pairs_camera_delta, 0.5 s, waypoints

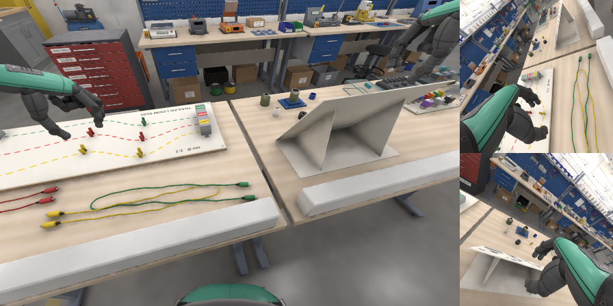R 367 -178 360, -1 61 79, 0 -79 61, 47, tips 15 15 124, 24 76 126, 6 79 125, -10 40 67, -21 39 60. L -323 -57 372, 0 69 72, -68 53 -51, 47, tips 15 -15 124, 24 -76 126, 6 -79 125, -10 -40 66, -21 -39 60. Base. Head 0 42. Camera 472, 0 -69 -73

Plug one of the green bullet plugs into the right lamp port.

R: position x=+0 y=+0 z=+0 rotation rx=+0.0 ry=-0.1 rz=+0.0 grip=-21 thumb thumb_x=+0 thumb_y=+11 thumb_z=+0 index index_x=+0 index_y=-10 index_z=+0 middle middle_x=+0 middle_y=-13 middle_z=+0 ring ring_x=+0 ring_y=+0 ring_z=+0 little little_x=+0 little_y=+0 little_z=+0 | L: position x=+98 y=+28 z=+30 rotation rx=+0.4 ry=+27.3 rz=+28.0 grip=-21 thumb thumb_x=+0 thumb_y=-11 thumb_z=+0 index index_x=+0 index_y=+10 index_z=+0 middle middle_x=+0 middle_y=+13 middle_z=+0 ring ring_x=+0 ring_y=-1 ring_z=+0 little little_x=+0 little_y=+1 little_z=+0 | base forward=+0 left=+0 turn_left=+0.0
